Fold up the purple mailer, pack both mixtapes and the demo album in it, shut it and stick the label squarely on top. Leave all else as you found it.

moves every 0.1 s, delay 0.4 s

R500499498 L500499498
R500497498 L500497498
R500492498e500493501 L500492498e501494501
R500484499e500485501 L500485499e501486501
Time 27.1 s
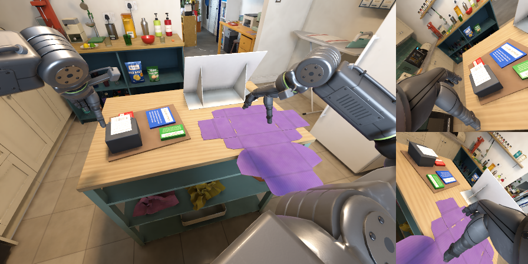C543 R549575355500600500442500581081t513490603i518589604m503590605r489590602l476588586e612565291 L432565337500600500558500419080t513510603i518411604m503410605r489410602l476412586e411514250 E465543

R499476499e500477501 L499476499e501478501
R499469499e499473503 L499469498e501474501
R500468498e499472503 L500468498e501473500
R500471498e499474501 L500471498e501474501
R500472498e500473501 L500472498e501474501
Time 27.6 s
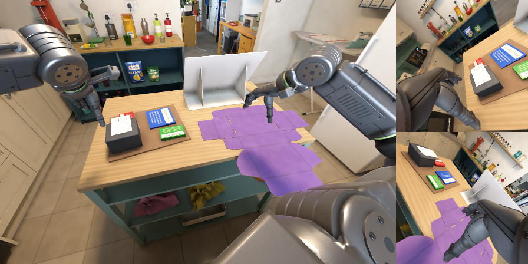C543 R549575354500600500442500581081t513490603i518589604m503590605r489590602l476588586e612565291 L432565337500600500558500419080t513510603i518411604m503410605r489410602l476412586e411513249 E465543

R500474499e500474501 L500474499e500475501
R500473499e500473501 L500474498e500475501
R500474498e500474500 L499474498e500475501
R499472498e500473500 L499473498e500474501
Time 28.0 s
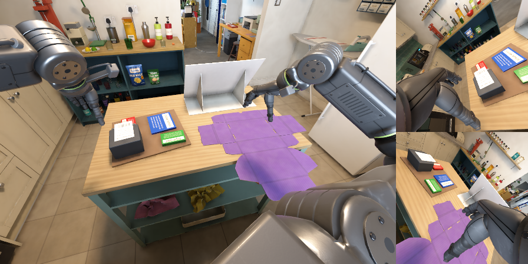C543 R549574355500600500442500581081t513490603i518589604m503590605r489590602l476588586e612564291 L432563337500600500558500419080t513510603i518411604m503410605r489410602l476412586e411513249 E465543

R499472498e500473500 L499472498e501473501
R500472498e500473501 L500473498e501474501
R500475498e500475500 L500475498e501475501
R500477498e500475499 L500477499e500476502
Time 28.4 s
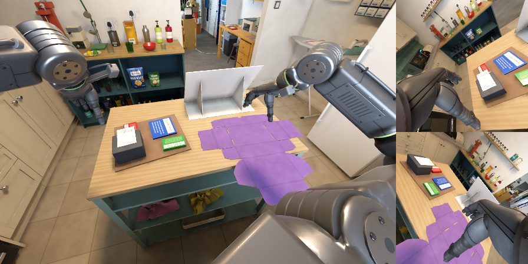C543 R549574355500600500442500581081t513490603i518589604m503590605r489590602l476588586e612564291 L432563337500600500558500419080t513510603i518411604m503410605r489410602l476412586e411513249 E465543

R500482499e501477498 L500481499e500478502
R500488499e500484499
Re501492498
hold
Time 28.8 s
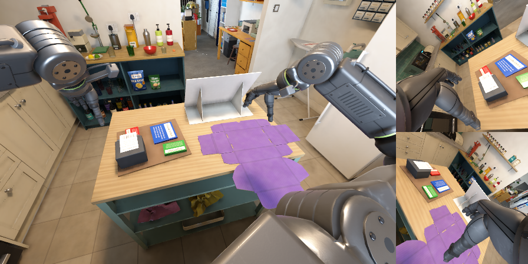C543 R549574354500600500442500581081t513490603i518589604m503590605r489590602l476588586e612564291 L432563337500600500558500419080t513510603i518411604m503410605r489410602l476412586e411513249 E465543

hold
hold
hold
B500496498
